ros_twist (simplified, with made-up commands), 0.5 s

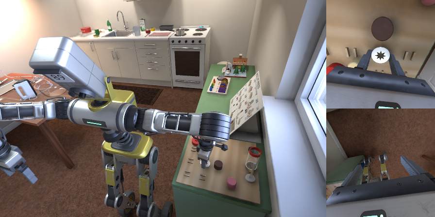R 373 -155 306, 0 0 -100, 0 -100 0, 110. L -55 457 30, -1 0 -100, 98 -18 -1, 50. Base. Camera 550 506 831, -75 -31 -59, -31 94 -10

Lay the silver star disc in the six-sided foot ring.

right_twist: {linear: {x: 0.000, y: 0.000, z: 0.000}, angular: {x: 0.00, y: 0.00, z: 0.00}}
right_gripper: {position: 0.110}
left_twist: {linear: {x: -0.066, y: 0.001, z: 0.113}, angular: {x: 0.00, y: 0.00, z: -0.05}}
left_gripper: {position: 0.048}
cmd_vel: {linear: {x: 0.000, y: 0.000}, angular: {z: 0.000}}
